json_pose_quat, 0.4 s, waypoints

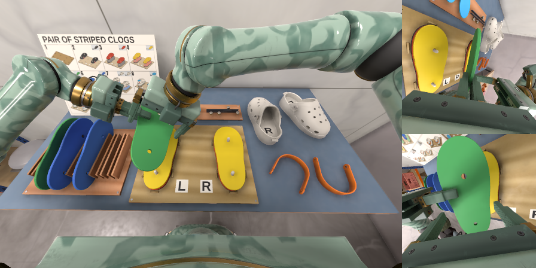R 395 115 185, -1 58 -81, 0 -81 -58, 110. L 438 158 173, -1 -82 -58, 0 -58 82, 6. Base. Head 0 55. Camera 179 0 457, 57 0 -82, 0 -100 0
{"right": {"position": [0.395, 0.115, 0.185], "rotation": [0.305, -0.952, 0.001, 0.005], "gripper": 0.110}, "left": {"position": [0.438, 0.158, 0.173], "rotation": [0.460, 0.888, -0.002, -0.003], "gripper": 0.006}, "base": [0.000, 0.000, 0.000], "head": [0.001, 0.960]}

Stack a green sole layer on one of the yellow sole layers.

{"right": {"position": [0.399, 0.125, 0.162], "rotation": [0.305, -0.952, 0.003, 0.014]}, "left": {"gripper": 0.007}}
